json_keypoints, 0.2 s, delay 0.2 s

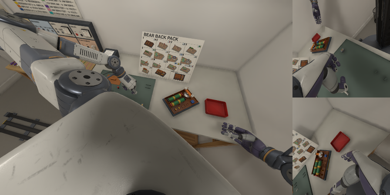R 443 -135 147, -18 89 -41, 79 -11 -60, 96, tips 15 -12 123, 21 106 124, 4 106 125, -13 107 122, -28 104 102. L 259 398 61, -3 8 -100, -31 95 9, 21, tips 16 -22 106, 17 -72 107, 6 -44 75, -10 -40 67, -21 -39 60. Base. Head 47 60. Camera 95 49 631, 33 36 -87, 74 -68 0
{"right": {"points": [465.2, -242.5, 195.8, 397.4, -128.6, 181.6, 489.1, -141.8, 111.8], "thumb": [15.0, -12.1, 123.1], "index": [21.1, 105.7, 124.2], "middle": [4.0, 106.4, 125.3], "ring": [-12.5, 106.7, 121.6], "little": [-28.1, 104.4, 102.2]}, "left": {"points": [262.4, 388.1, 181.0, 252.9, 417.8, 63.3, 265.5, 378.6, 59.7], "thumb": [16.2, -21.7, 106.4], "index": [16.7, -72.4, 107.3], "middle": [6.1, -43.7, 74.7], "ring": [-9.8, -40.2, 66.6], "little": [-21.3, -39.2, 59.9]}, "base": [0.0, 0.0, 0.000], "head": [0.826, 1.055]}

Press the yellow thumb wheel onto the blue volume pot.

{"right": {"points": [465.3, -242.4, 195.4, 397.4, -128.6, 181.2, 489.1, -141.8, 111.4], "thumb": [14.9, -12.0, 123.1], "index": [21.1, 105.6, 124.3], "ring": [-12.6, 106.7, 121.6], "little": [-28.1, 104.3, 102.2]}, "left": {"points": [188.8, 485.6, 174.1, 169.0, 504.7, 55.5, 198.6, 476.0, 53.1], "index": [16.7, -72.5, 107.2], "middle": [6.0, -43.7, 74.8], "ring": [-9.8, -40.3, 66.6], "little": [-20.7, -38.6, 59.3]}}
